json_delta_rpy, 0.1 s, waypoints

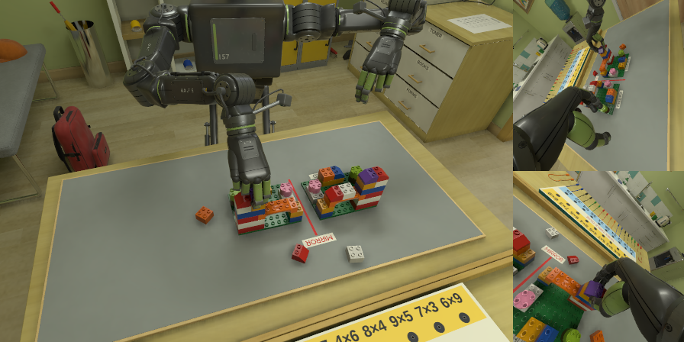R 636 27 134, 2 -3 -100, 97 26 1, 25, tips 15 28 124, 22 68 125, 5 68 125, -10 43 56, -22 42 51. L 373 330 214, 1 1 -100, -83 56 -1, 48, tips 14 -15 125, 24 -78 125, 7 -78 125, -10 -41 66, -22 -39 59. Base. Camera 1094 -3 673, -70 5 -71, 6 100 1

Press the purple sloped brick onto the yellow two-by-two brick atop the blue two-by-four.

{"right": {"position": {"x": -1.1, "y": 1.8, "z": -1.2}, "grip": 0.11, "thumb": {"thumb_x": 2.0, "thumb_y": 39.0, "thumb_z": -18.0}, "index": {"index_x": -1.6, "index_y": -22.1, "index_z": -8.0}, "middle": {"middle_x": 0.1, "middle_y": -19.5, "middle_z": -8.9}, "ring": {"ring_x": -0.4, "ring_y": -0.5, "ring_z": -0.3}, "little": {"little_x": 0.4, "little_y": 0.0, "little_z": -0.1}}, "left": {"position": {"x": 0.2, "y": 0.0, "z": -0.1}, "thumb": {"thumb_x": 0.1, "thumb_y": -0.3, "thumb_z": -0.5}, "index": {"index_x": 0.0, "index_y": -0.5, "index_z": 0.0}, "middle": {"middle_x": -0.2, "middle_y": 0.0, "middle_z": 0.0}, "ring": {"ring_x": -0.1, "ring_y": 0.0, "ring_z": -1.4}, "little": {"little_x": 0.2, "little_y": -0.1, "little_z": 0.0}}, "base": {"forward": 0.2, "left": -0.6, "turn_left": 0.0}}
